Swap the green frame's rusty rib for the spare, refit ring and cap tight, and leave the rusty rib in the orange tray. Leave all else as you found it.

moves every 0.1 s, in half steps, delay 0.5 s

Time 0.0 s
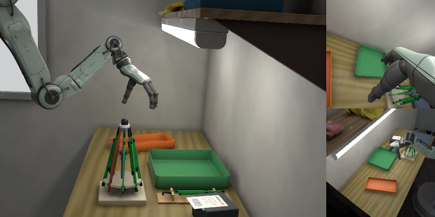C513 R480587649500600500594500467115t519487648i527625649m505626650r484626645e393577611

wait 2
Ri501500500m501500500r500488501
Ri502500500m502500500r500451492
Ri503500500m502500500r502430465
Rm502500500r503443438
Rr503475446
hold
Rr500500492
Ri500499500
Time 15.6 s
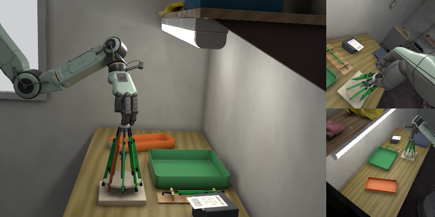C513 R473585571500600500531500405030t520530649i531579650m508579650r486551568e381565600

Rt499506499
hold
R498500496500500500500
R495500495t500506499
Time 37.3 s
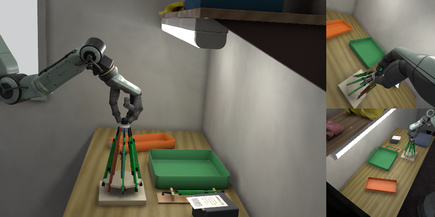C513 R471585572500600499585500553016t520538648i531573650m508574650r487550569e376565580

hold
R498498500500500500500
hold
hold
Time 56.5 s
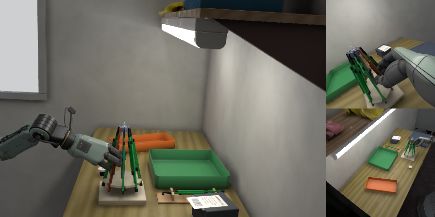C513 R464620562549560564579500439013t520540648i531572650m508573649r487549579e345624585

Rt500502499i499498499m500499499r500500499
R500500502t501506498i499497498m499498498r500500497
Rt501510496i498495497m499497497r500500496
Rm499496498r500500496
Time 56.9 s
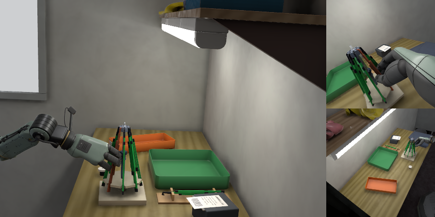C513 R464620562549560564579500439005t519543648i531567650m508567650r487548580e345624585

Ri499494498m500495498r500500496
Rt501509498r500500497
Rr500500497
Rr500501497
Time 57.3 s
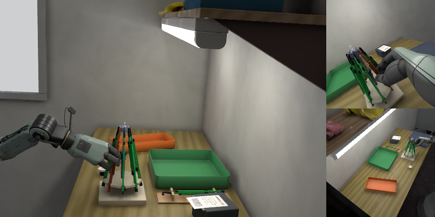C513 R464620562549560564579500439003t519544649i531565650m508566650r487549579e345624585

hold
R500498500r500501497
R500490502
R500482502r500501497
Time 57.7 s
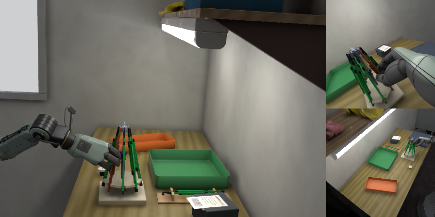C513 R464620562549560563579500439001t519545648i531565650m508566650r487549574e345624585

R500478500
R496478497
R483476480
R472470465500498500500
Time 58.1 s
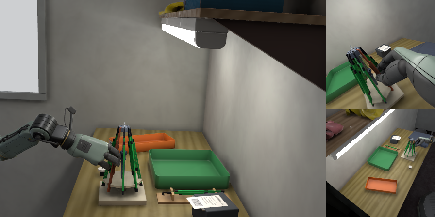C513 R464619562548560564579500439001t519545648i531565650m508566650r487550570e345624585

R465450476496494499500
R466426500490488499500
R471410528486482500500
R474402550484478498500
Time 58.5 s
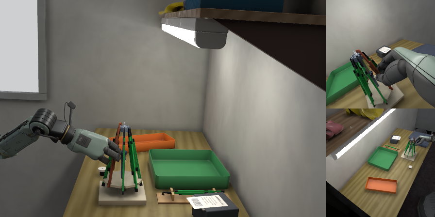C513 R463615562549560563579500439001t519545649i531565650m508566650r486551568e346623584

R478404567479472496500
R481410579477466495500
R489424590473460493500
R495440603471456492500
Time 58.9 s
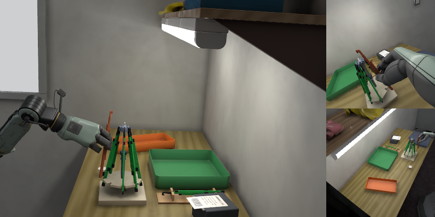C513 R456602559545563563583497444001t519545649i531565650m508566650r486551567e348622580

R502462613471452490500
R508482618468448488500
R517502619470446486500
R523518618472448485500
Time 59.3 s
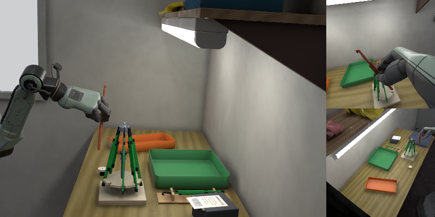C513 R451582574534572560592486464001t519545649i531565650m508566650r486551567e358617576

R526532614472450485500
R530540611474452483500
R531548607476452483500
R533554603476454483500
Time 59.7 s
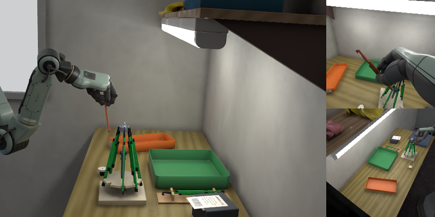C513 R451576598520584551596474505001t519545649i531565650m508566650r486551567e370612579

R535556601476456483500
R535558601475456481500
R538560600477458481500
R540560598477458481500
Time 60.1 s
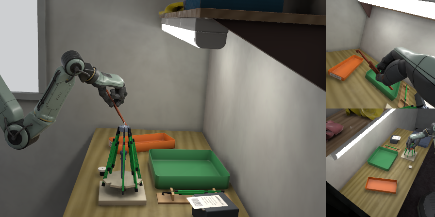C513 R456582619513591540586469541001t519545649i531565650m508566650r486551567e376611590

R540560596477458479500
R542558596479458478500
R546556595477460477500
R548552595477460475500t502510497r500501500
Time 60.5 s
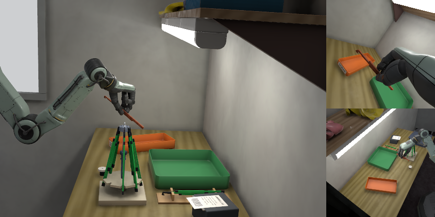C513 R465596643514596524558472576001t519545649i531565650m508566650r486551567e380609601

R548542595476460473500
R547530587478464472500
R539516568483472478500
R526506545488480485500
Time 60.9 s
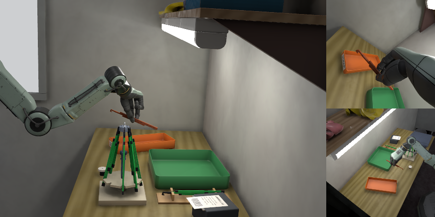C513 R475609664522597513527481594001t519545649i531565650m508566650r486551567e385604612

R513502523495490491500
hold
hold
hold
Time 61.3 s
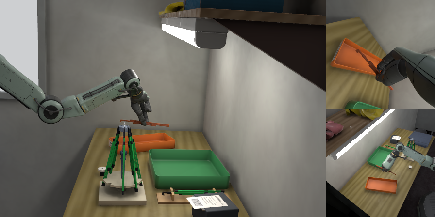C513 R486618683537593505497496600001t519545649i531565650m508566650r486552567e393594624

B500500499
B500500492
B500500478
R501498496 B500500463
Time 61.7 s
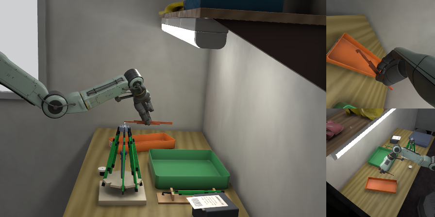C513 R489618687542591504490501600001t519545649i531565650m508566650r486552567e395590628

B500500453
B500500449
B500500451
B500500457
B500500467
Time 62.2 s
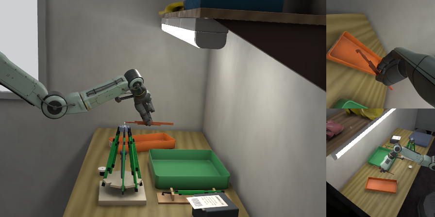C513 R490618682542591502493501600001t519545649i531565650m508566650r486552567e395590625

B500500480
R498500502 B501500496
R499500504 B505500509
B511500520
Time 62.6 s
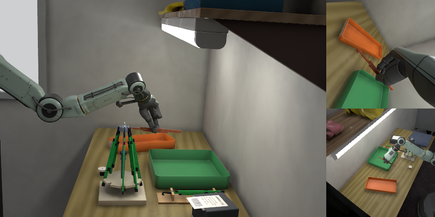C513 R498618653542591496508500600001t519545649i531565650m508566650r486552567e395590612

B516500529
R502500498 B521501538
R500500502 B526501546
B530501551
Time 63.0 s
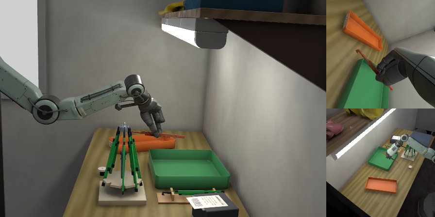C513 R500618641542591494515500599001t519545649i531565650m508566650r486552567e395590606

B533502556
B535502561
B536502561
B536502562
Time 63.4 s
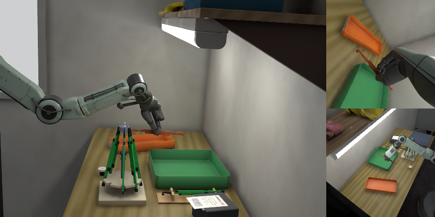C513 R500618651542591497506500600001t519545649i531565650m508566650r486552567e398590607

R498500502 B536502562
B534502558
R500500500 B531502553
B527501547
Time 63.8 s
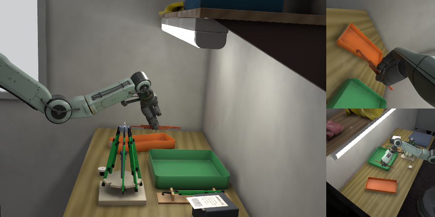C513 R497618671542591504489500599001t519545649i531565650m508566650r486552567e404590610

B523501539
R500498498 B519501532
R500498498 B514501523
B508501512
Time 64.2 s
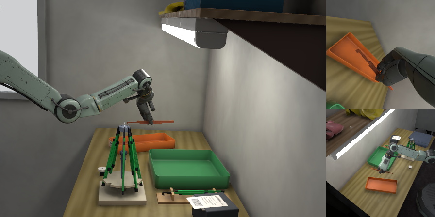C513 R490618691540591512470500596001t519545649i531565650m508566650r486552567e411590614

R502500498
hold
R498498500
hold
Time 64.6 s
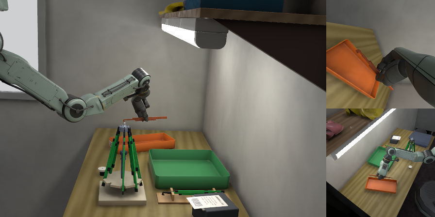C513 R484618704539591517459500591001t519545649i531565650m508566650r486552567e415590617

hold
R496516502
R495534507500498500500
R493554511
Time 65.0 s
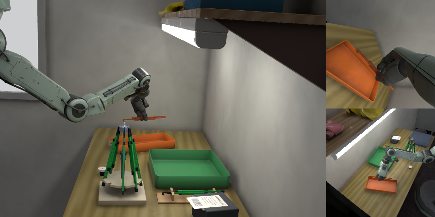C513 R484618705538591518457500590001t519545649i531565650m508566650r486552567e416590617

R493568511
R495562505
R498542500502498500500
R498520500
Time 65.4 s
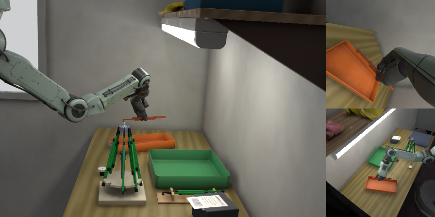C513 R483619705538591518457500590001t519545649i531565650m508566650r486552567e416590617

hold
hold
hold
R498514498
